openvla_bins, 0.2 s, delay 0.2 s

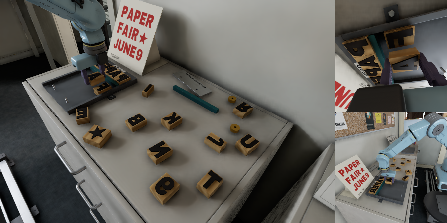R -231 -128 710, -2 75 67, -71 46 -53, 49. Base. Camera 434, 2 -74 -67

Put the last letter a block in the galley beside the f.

129 134 132 128 128 128 140 128 128 128
